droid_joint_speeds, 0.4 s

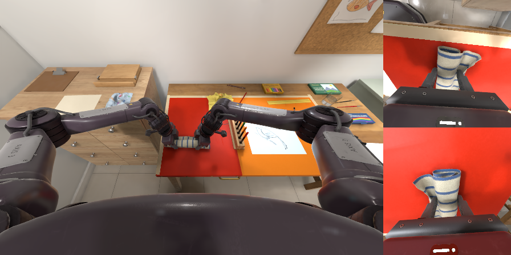R joints 70 30 -96 92 -60 -9 57, 450 -33 768, 0 28 -96, -100 0 0, 49. L joints 70 38 -96 94 -60 -7 52, 455 87 768, -1 -27 -96, 100 0 -1, 49. Torso joints 710. Base. Head 0 56. Camera 127 0 1409, 56 0 -83, 0 -100 0

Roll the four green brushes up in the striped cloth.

[0.00, 0.00, 0.00, -0.01, 0.00, 0.00, 0.00, 0.61, -0.01, 0.01, 0.00, 0.02, 0.02, -0.02, -0.01, 0.61, 0.000, 0.000, 0.000, 0.000, 0.00, 0.00]
